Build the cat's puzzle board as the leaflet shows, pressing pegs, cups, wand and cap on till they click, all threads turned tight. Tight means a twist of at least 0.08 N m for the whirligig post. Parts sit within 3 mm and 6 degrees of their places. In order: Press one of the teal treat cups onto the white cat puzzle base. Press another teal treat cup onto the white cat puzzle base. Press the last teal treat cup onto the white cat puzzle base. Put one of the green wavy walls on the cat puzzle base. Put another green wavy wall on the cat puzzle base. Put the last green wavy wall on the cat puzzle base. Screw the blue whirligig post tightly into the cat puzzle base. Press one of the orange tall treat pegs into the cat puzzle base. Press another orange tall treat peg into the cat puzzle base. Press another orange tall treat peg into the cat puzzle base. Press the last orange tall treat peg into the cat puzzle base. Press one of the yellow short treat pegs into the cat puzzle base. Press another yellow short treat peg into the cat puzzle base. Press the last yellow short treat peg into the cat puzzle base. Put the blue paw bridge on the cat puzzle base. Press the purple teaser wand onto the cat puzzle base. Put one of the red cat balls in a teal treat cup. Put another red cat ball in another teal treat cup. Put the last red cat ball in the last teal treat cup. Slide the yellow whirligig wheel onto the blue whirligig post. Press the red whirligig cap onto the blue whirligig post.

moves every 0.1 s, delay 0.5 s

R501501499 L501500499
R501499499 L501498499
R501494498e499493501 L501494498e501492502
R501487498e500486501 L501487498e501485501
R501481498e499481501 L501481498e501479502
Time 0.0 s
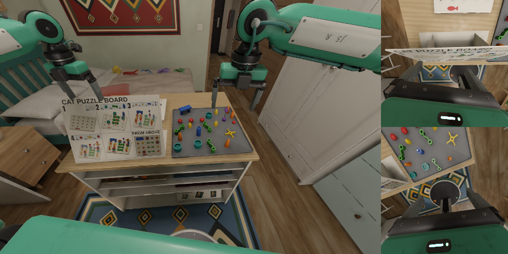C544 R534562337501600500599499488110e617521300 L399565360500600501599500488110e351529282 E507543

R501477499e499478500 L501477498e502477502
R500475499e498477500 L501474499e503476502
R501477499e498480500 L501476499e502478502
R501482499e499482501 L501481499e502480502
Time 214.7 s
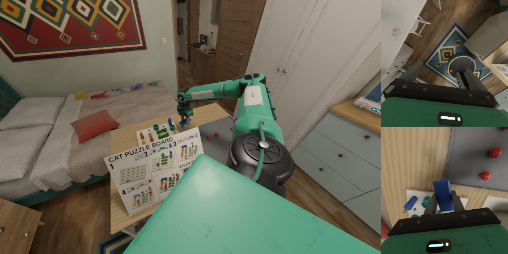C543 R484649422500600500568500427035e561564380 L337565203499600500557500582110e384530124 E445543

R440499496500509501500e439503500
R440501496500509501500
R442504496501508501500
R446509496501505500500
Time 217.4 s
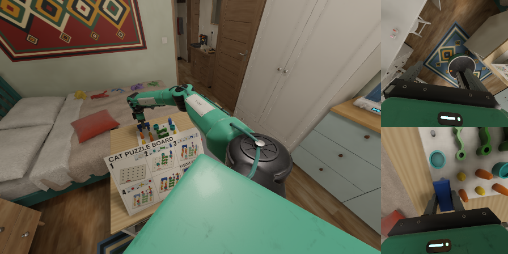C543 R416657419500600500542500409035e494574376 L338564203499600501557500582110e384530124 E445543

hold
R501500499
hold
hold
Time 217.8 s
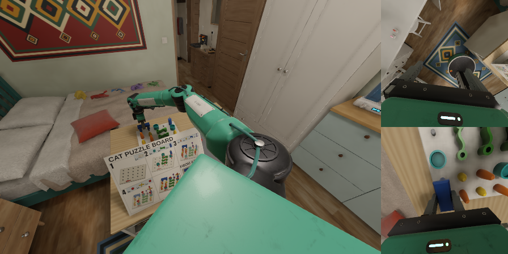C543 R416658420500600500542500409035e494575375 L338564203499600500557500582110e384530124 E445543

R501502499500501500500
R501504499
R501506499
R501505499
R501506499
R501506499
R501506499
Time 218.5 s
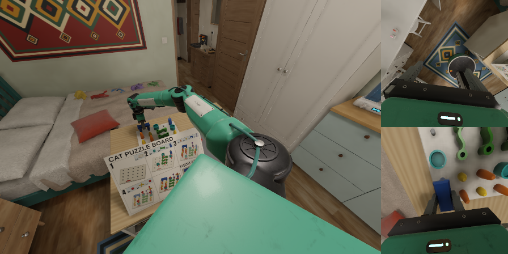C543 R416659419500600500541500409035e494576375 L338564203499600501557500582110e384530124 E445543

R502506499
R502504499
hold
hold
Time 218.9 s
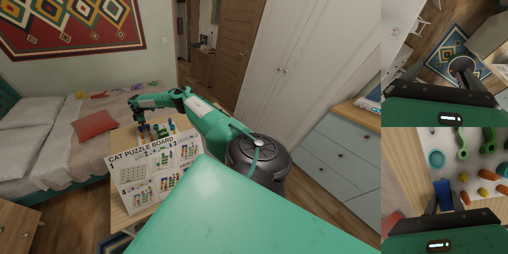C543 R416661419500600500541500409035e493577375 L338564203499600501557500582110e384530124 E445543

R502504499500500500512
hold
hold
hold
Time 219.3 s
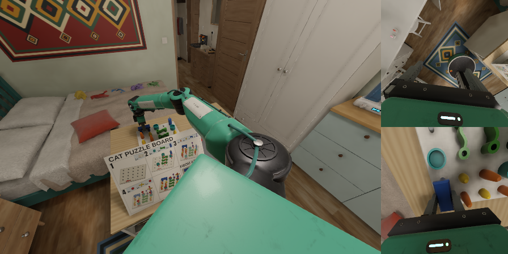C543 R416662420500600500541500409035e492578375 L338564203499600501557500582110e384530124 E445543

hold
hold
hold
R501500500
R501498500
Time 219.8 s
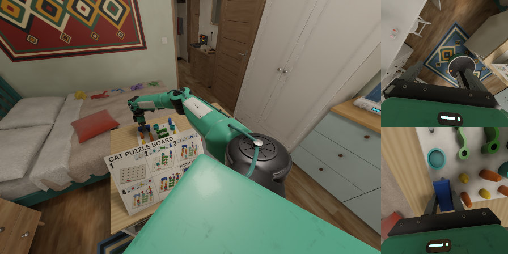C543 R416662420500600501541501409035e492578375 L338564203499600501557500582110e384530124 E445543

R501492499
R504485500
R516476504
R530470508
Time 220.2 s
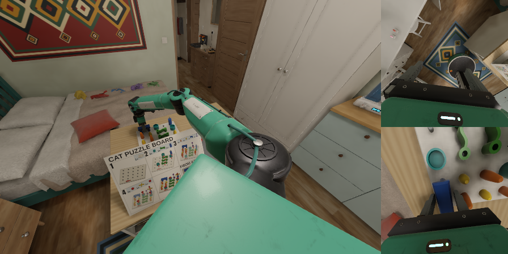C543 R416663419500600500541500409047e492578374 L338564203499600500557500582110e384530124 E445543

R546472511
R556478512
R560484512
R562487511499500500490e555487506
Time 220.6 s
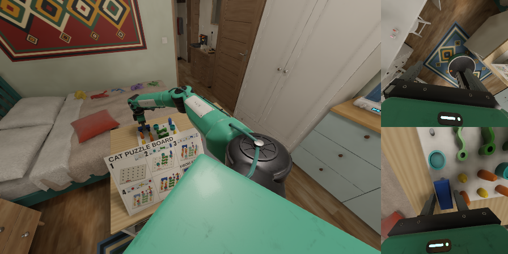C543 R419657420500600501541500409047e497574377 L338564203499600501557500582110e385530124 E445543

R562489510
R563491509
R563493508
R563493507
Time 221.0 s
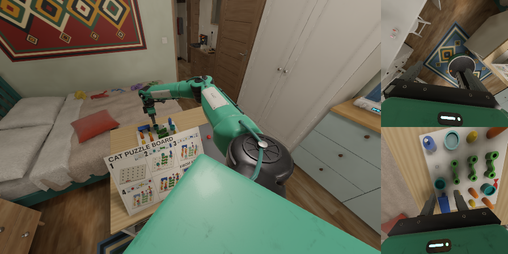C543 R441646425500600501541501409047e521566383 L338564203499600501557500582110e384530124 E445543

R563494506
R564494505
R563495503
R563496503
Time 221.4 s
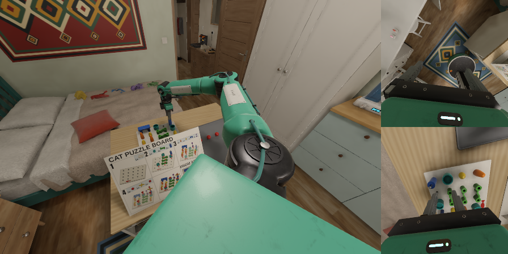C543 R469642429500600500541500409037e546563383 L338565203499600501557500582110e384530124 E445543

R563497502
R563498501501500499500
R564498500
R564498499
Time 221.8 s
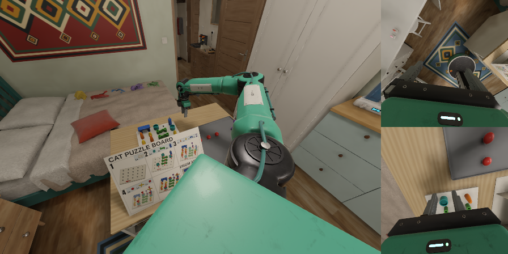C543 R496640432499600500541500409037e569562377 L337565203499600500557500582110e384530124 E445543

R564499498e533502475 Le499499502
R563500496
R562501495
R563502495
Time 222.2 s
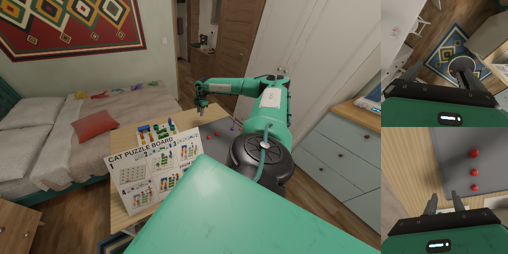C543 R524638432500600501541501409037e587562367 L337565203499600500557500582110e384530124 E445543

R561504494e522503475
R558506492
R545509493
R533510494
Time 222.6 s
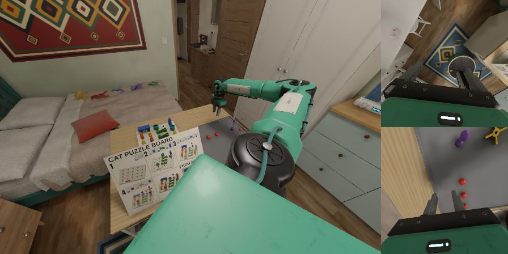C543 R552638431500600500541500409037e602562355 L337564203499600500557500582110e383530124 E445543

R518509496
R508507498
hold
R500501499
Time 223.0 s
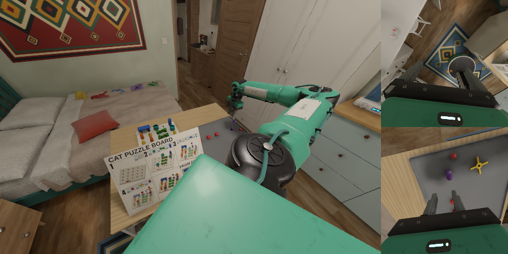C543 R576641428500600500541500409037e610563345 L337565204499600500557500582110e383530124 E445543

hold
hold
hold
hold
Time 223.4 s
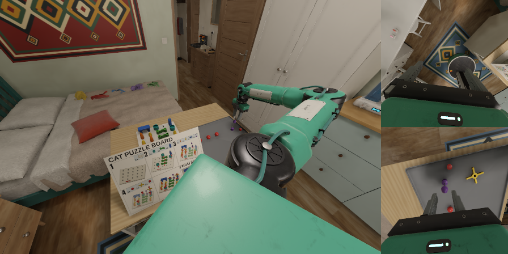C543 R581644428500600500541500409037e611562344 L337565204499600500557500582110e383530124 E445543

R499500499
hold
hold
R500500498
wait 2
R501507499
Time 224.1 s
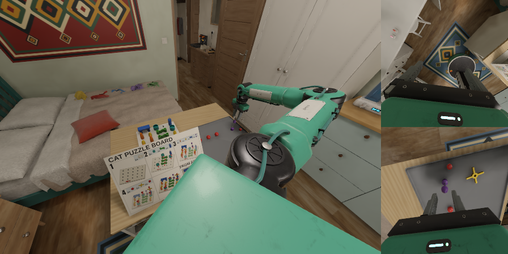C543 R581644428500600500541500409037e611562344 L337565204499600500557500582110e383530124 E445543

R501514499e498504502
R500522498
R500528499
R500531499
R500530499
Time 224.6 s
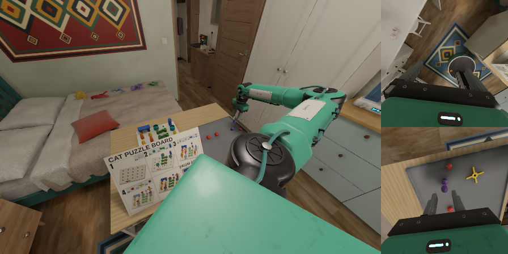C543 R581644427500600500541500409037e611562344 L337565204499600500557500582110e383530124 E445543

R501527499e492504509
R501523499e493505508
R500515499
R500508499
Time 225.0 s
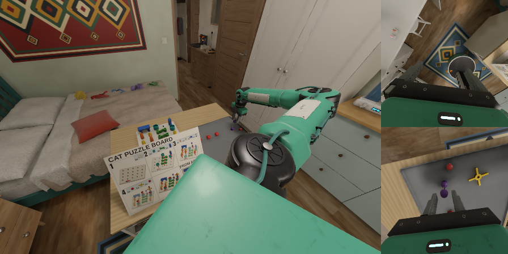C543 R581655427500600500541500409037e608563348 L337564204499600500557500582110e383530124 E445543

hold
hold
R501500499500500500463
hold
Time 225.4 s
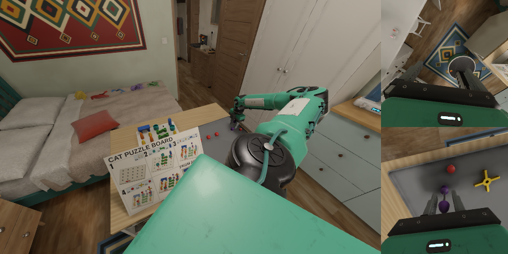C543 R581666427500600500541500409037e605564351 L337564204499600500557500582110e383530124 E445543

hold
hold
hold
hold
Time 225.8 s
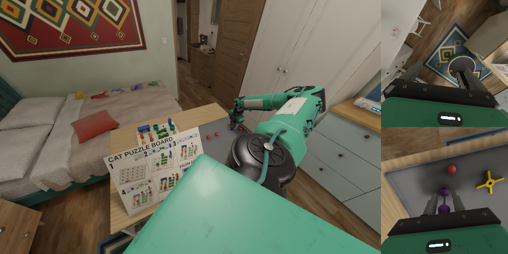C543 R581667427500600500541500409037e605564351 L337564204499600500557500582110e383530124 E445543

R498494497
R494487495
R483482489
R470479483500499500500
R457480479500497500500e505498494
R449483479500496500500
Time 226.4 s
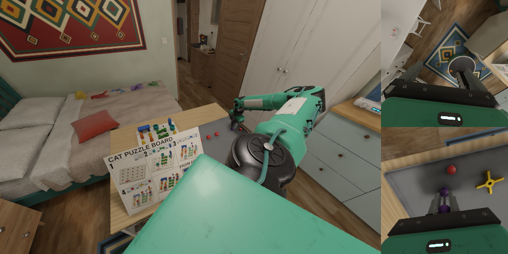C543 R581667427500600500541500409021e605564351 L337564204499600500557500582110e383530124 E445543

R444486481500497501500
R443489482499497501500
R443491486499496500500e483502518
R442493489500496500500
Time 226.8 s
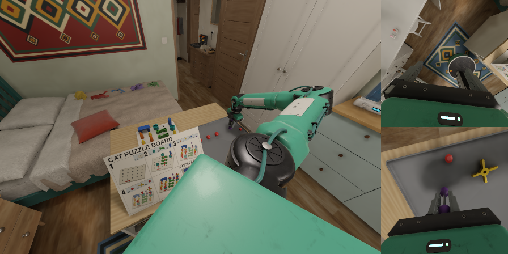C543 R571658422500600500542500409021e608563347 L337564204499600500557500582110e383530124 E445543

R441493492500496501500
R441495494499496500500
R441495497500496500500
R441496500500496501500
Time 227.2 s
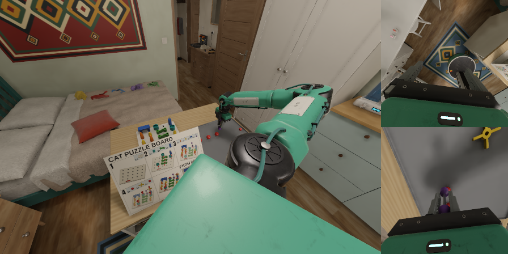C543 R546652414500600500547500412021e604562353 L337564204499600500557500582110e383530124 E445543

R441497504500496501500
R441497507500496500500e450499528
R441498509500496500500e447496526
R442499512501496501500
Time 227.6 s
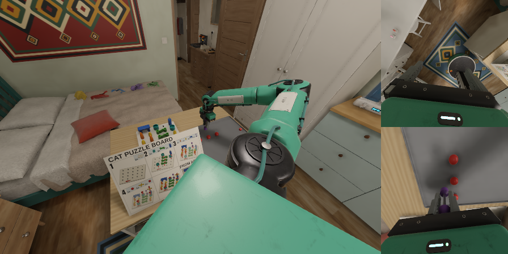C543 R520649412501600500553500415021e590562365 L337564204499600500557500582110e383530124 E445543

R443500516501496501500
R444501518500497500500
R446503521500497500500
R448505524e438505506
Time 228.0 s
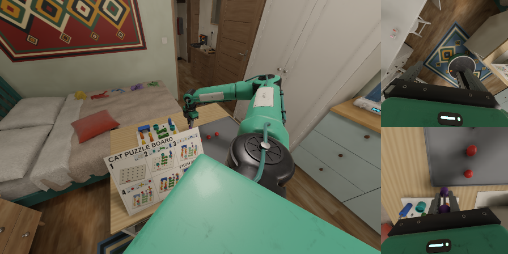C543 R493648414500600499558499418021e568562377 L337565203499600500557500582110e384530124 E445543

R454509525501499501500e439506502
R462512523e446511498
R477516516501499500500
R492518508
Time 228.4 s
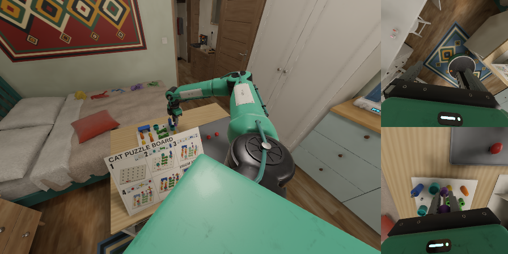C543 R468648422501600499562499421021e543563383 L337565203499600500557500582110e384530124 E445543

R499514503
R502509500
hold
hold
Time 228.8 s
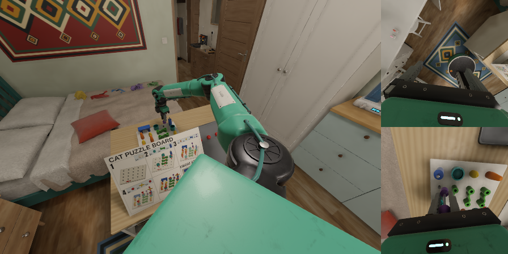C543 R449652432500600499563499423021e521568383 L338565203499600500557500582110e384530124 E445543

hold
hold
hold
hold
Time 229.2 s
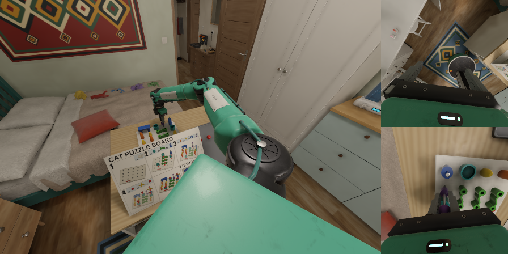C543 R447657434500600500564500423021e518570383 L338564203499600501557500582110e384530123 E445543

hold
R502501500
hold
R501500499
hold
R501500499
R501502499
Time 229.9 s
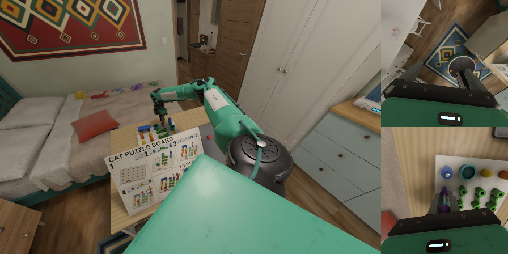C543 R448657434500600500564500423021e519570383 L338564203499600500557500582110e384530124 E445543

R502504499
R502505498
hold
R501502499
hold
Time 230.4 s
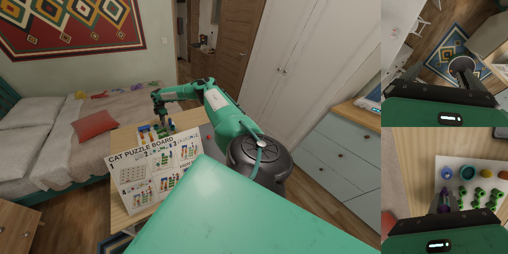C543 R448658434500600500564500423021e519570383 L338564203499600500557500582110e384530124 E445543

hold
hold
R501501500
hold
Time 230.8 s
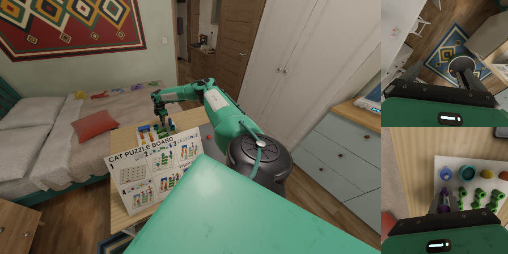C543 R448659434500600500564500423021e519571383 L338564203499600500557500582110e384530124 E445543

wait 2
R500502499
R500504499
R500505499
R501505500
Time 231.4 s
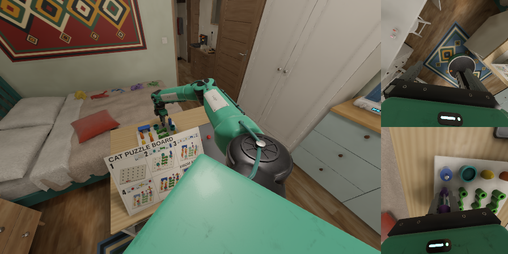C543 R448659434500600500564500423021e519571383 L338564203499600500557500582110e384530124 E445543

R501505500
R501505499
R501506499
R501506499
hold
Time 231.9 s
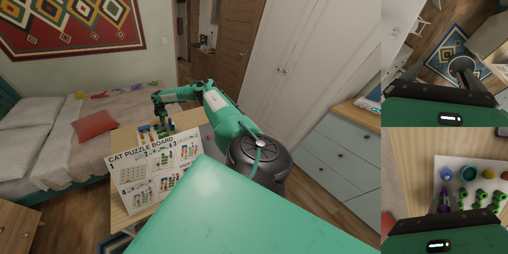C543 R448661434500600500564500423021e518572382 L338564203499600500557500582110e384530124 E445543

hold
hold
R501507499
R501511499
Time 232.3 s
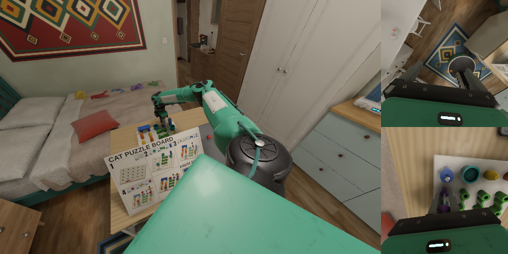C543 R448663434500600500564500423021e517573382 L338564203499600500557500582110e384530124 E445543

R501514499
R501515500500500500500
R502516499
hold
hold
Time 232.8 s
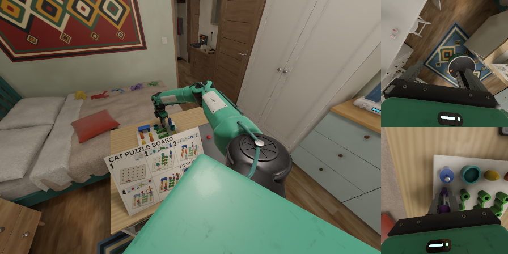C543 R448664434500600500564500423021e516574383 L338564203499600501557500582110e384530124 E445543

hold
R503508499
R503503499
R502500499
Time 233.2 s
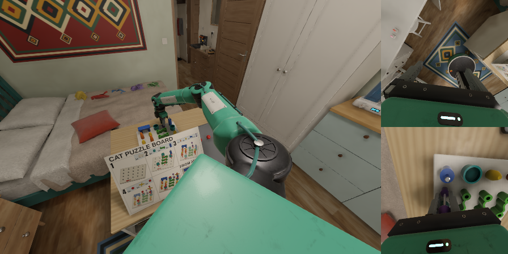C543 R447665435499600500563501423021e516574383 L337565204499600501557500582110e384530125 E445543

R502497499
hold
hold
R502497499500500500513
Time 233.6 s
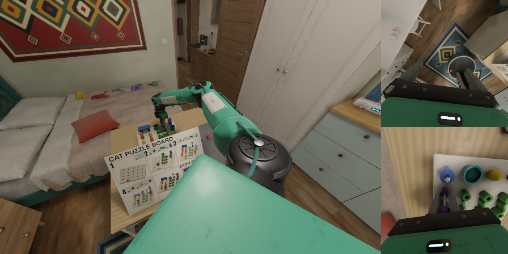C543 R448665434500600500564500423021e517574382 L337565204499600501557500582110e384530124 E445543

hold
hold
hold
R500500500
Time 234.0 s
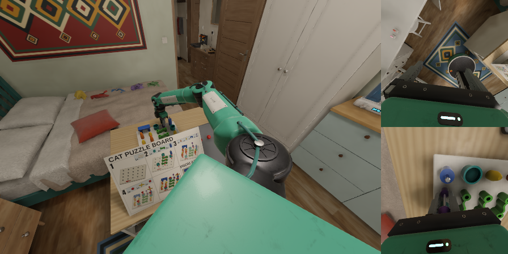C543 R448664434500600500564500423021e517573382 L338564203499600500557500582110e384530123 E445543

R500494499
R501484499
R502470499
R501458499
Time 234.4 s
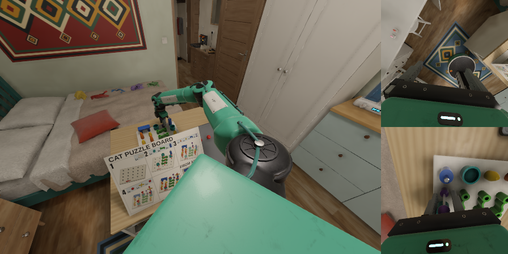C543 R448664434500600500564500423034e517573382 L338564203499600501557500582110e384530124 E445543

R502457498
R506462497
R519472490e525483502
R534483482500501500510e541485501 Le499498502
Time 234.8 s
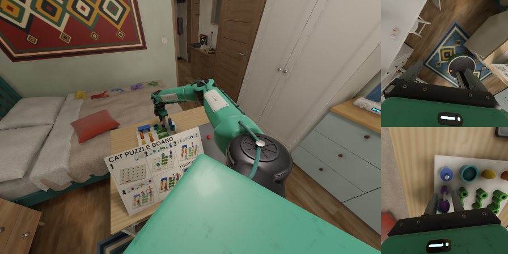C543 R448656434500600500564500423034e520569383 L338564203499600500557500582110e384530123 E445543

R547492476
R554499472
R557504471499501500500
R556508471
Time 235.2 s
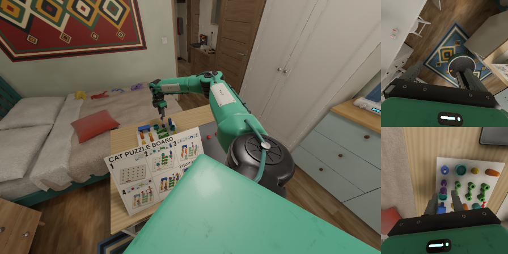C543 R452640432500600500564500423034e529561384 L338565203499600500557500582110e385530124 E445543

R556511471499501499500
R555513472
R554517472500501500500
R553521472500501500500
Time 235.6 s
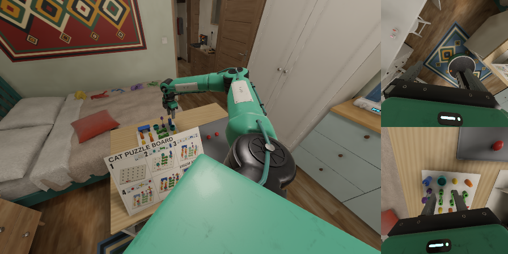C543 R473638420499600501562501422044e555559381 L338564203499600501557500582110e384530124 E445543

R550527474
R543532478
R530533484
R517529490
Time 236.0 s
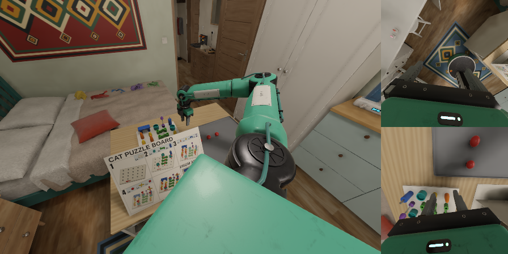C543 R497643408500600501561501421044e579562372 L337565203499600500557500582110e384530124 E445543

R508520496
R503512498
R501505499500501500500
R501502499
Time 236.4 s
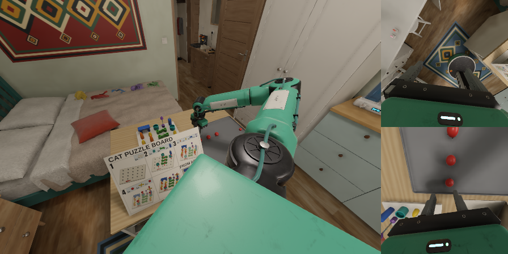C543 R515656399500600501561501421044e592562364 L337564204499600501557500582110e383530124 E445543

hold
hold
hold
hold
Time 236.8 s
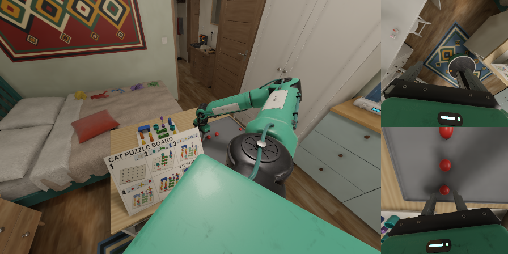C543 R517662398500600500561500421044e591562364 L337565204499600500557500582110e384530124 E445543

R500500499
R499501499
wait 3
R500506499
R499512499
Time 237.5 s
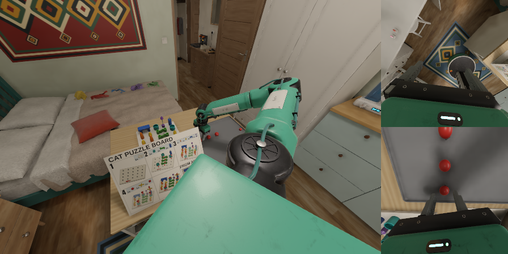C543 R517662398500600500561500420044e591562364 L337565204499600500557500582110e384530124 E445543

R499516500
R500517500
R501512499
R501506499
